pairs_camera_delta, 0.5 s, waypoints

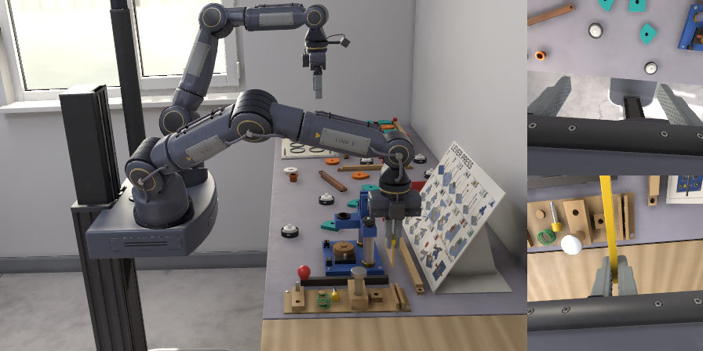R 295 153 1288, 4 94 35, 100 -3 -5, 7. L 167 -264 1752, 5 94 34, -4 34 -94, 110. Base. Camera 772, -5 -94 -34

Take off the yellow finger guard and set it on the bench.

R: position x=+24 y=+80 z=+15 rotation rx=-0.4 ry=+0.2 rz=-0.3 grip=-7 | L: position x=+0 y=+0 z=+0 | base forward=+0 left=+0 turn_left=+0.0
